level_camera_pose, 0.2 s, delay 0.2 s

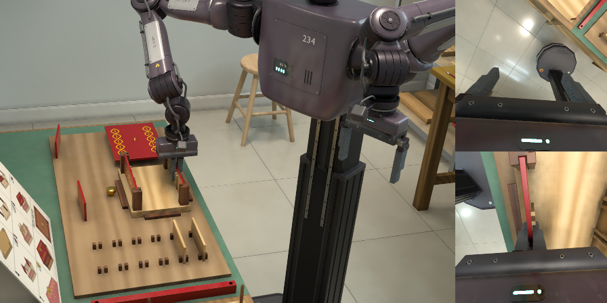R -85 1042 1723, 0 100 0, -96 0 -29, 5. L 323 679 1203, 0 100 0, -74 0 68, 110. Base. Camera 1103, 3 48 87, 100 -6 0
R479761681500600500404500471005 L581670551500600500426500568110 B500500500

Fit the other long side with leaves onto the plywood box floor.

R479761681500600500404500471020
